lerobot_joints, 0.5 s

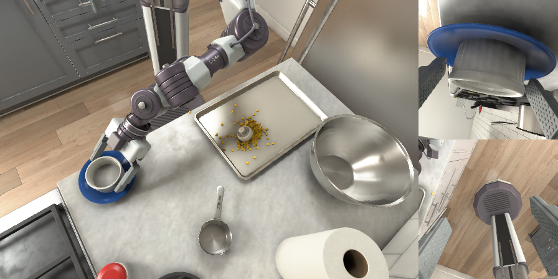R joints 131 6 -103 88 -83 41 170, 476 -11 1265, 0 0 -100, 0 -100 0, 104. L joints 59 27 -66 75 -38 -23 71, 714 63 963, 60 -44 -67, 60 80 1, 104. Torso joints 823. Camera 875 312 1557, -46 0 -89, -16 98 8
{"right_j1.pos": 131.0, "right_j2.pos": 5.6, "right_j3.pos": -103.2, "right_j4.pos": 88.4, "right_j5.pos": -83.0, "right_j6.pos": 40.8, "right_j7.pos": 170.4, "right_grip.pos": 100, "left_j1.pos": 59.5, "left_j2.pos": 27.2, "left_j3.pos": -65.5, "left_j4.pos": 75.1, "left_j5.pos": -38.4, "left_j6.pos": -22.9, "left_j7.pos": 71.1, "left_grip.pos": 100, "t1.pos": 822.8}

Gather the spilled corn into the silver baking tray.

{"right_j1.pos": 131.2, "right_j2.pos": 5.5, "right_j3.pos": -103.4, "right_j4.pos": 88.0, "right_j5.pos": -83.2, "right_j6.pos": 41.1, "right_j7.pos": 170.1, "right_grip.pos": 100, "left_j1.pos": 65.3, "left_j2.pos": 34.3, "left_j3.pos": -61.1, "left_j4.pos": 90.7, "left_j5.pos": -52.7, "left_j6.pos": -26.1, "left_j7.pos": 85.3, "left_grip.pos": 100, "t1.pos": 820.9}
